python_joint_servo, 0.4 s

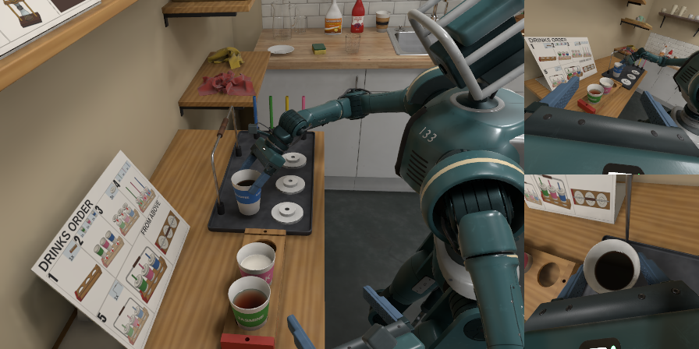R joints 59 41 -64 107 -131 61 29, 554 -90 125, 58 39 -72, 56 -83 0, 85. L joints -20 52 72 97 135 -101 131, 279 477 329, 55 -82 -16, -83 -56 0, 110. Torso joints 446. Base. Camera 274 867 827, 20 -80 -57, -98 -20 -5
right.servo_j([1.037, 0.708, -1.115, 1.876, -2.280, 1.070, 0.504])
right.gripper.move(0.085)
left.servo_j([-0.346, 0.905, 1.255, 1.696, 2.358, -1.759, 2.290])
left.gripper.move(0.110)
torso.move(0.446)
base.move(0.000, 0.000, 0.000)

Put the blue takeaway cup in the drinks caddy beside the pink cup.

right.servo_j([1.113, 0.614, -1.105, 1.933, -2.275, 1.199, 0.573])
right.gripper.move(0.080)
left.servo_j([-0.346, 0.905, 1.255, 1.695, 2.358, -1.759, 2.290])
